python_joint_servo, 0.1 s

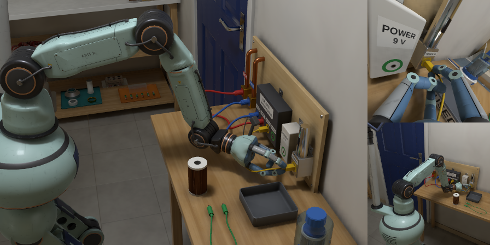R joints 19 61 96 34 -69 86, 592 -359 72, 63 -77 -11, -78 -63 -4, 22, tips 0 26 111, 9 13 149, -9 13 149. Torso joints 277. Base. Camera -36 -1307 920, 28 80 -53, 93 -35 -3
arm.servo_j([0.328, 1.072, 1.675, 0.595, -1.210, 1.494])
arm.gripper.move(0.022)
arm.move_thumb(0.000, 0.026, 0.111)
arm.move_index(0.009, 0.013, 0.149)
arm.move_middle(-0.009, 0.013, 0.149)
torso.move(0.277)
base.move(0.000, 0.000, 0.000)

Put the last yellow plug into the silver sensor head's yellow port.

arm.servo_j([0.336, 1.075, 1.669, 0.565, -1.208, 1.503])
arm.gripper.move(0.005)
arm.move_index(0.003, 0.001, 0.145)
arm.move_middle(-0.002, 0.002, 0.145)
